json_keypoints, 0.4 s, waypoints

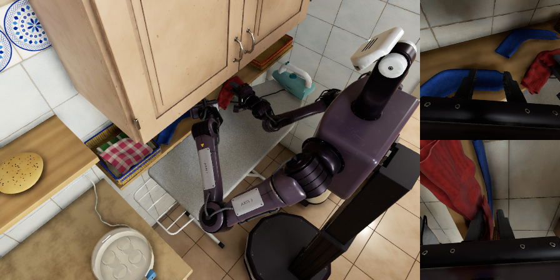R 617 -128 1161, 96 -24 -14, 13 -3 99, 22. L 618 94 1229, 75 -43 -50, -50 -87 0, 44. Base. Camera -4 674 2140, 41 -42 -81, -73 -68 -2
{"right": {"points": [502.0, -99.5, 1177.9, 614.6, -127.3, 1140.6, 620.2, -128.8, 1182.3]}, "left": {"points": [528.0, 146.4, 1288.5, 602.2, 66.7, 1228.7, 634.2, 122.3, 1228.7]}, "base": [0.0, 0.0, 0.000]}

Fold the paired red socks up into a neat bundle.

{"right": {"points": [503.4, -100.0, 1186.4, 616.0, -127.9, 1149.0, 621.6, -129.3, 1190.7]}, "left": {"points": [528.1, 146.3, 1288.5, 602.2, 66.6, 1228.6, 634.3, 122.3, 1228.7]}, "base": [0.0, -0.1, 0.000]}
